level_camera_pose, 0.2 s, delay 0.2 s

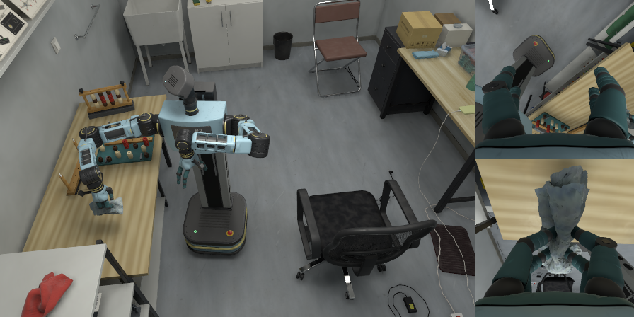R -676 1253 885, 0 100 0, -14 0 99, 6, tips 17 2 129, 19 25 131, -19 16 128, -19 -8 126. L -267 1135 955, 0 100 1, -66 0 -75, 112, tips 19 66 131, 19 -66 131, -19 -66 131, -19 66 131. Base. Camera 2262, -4 74 68, 100 5 0
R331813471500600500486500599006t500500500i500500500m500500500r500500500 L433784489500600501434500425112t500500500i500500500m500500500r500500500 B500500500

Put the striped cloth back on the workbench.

R331837471500600500486500599000t501521486i500463482m500474486r500520488
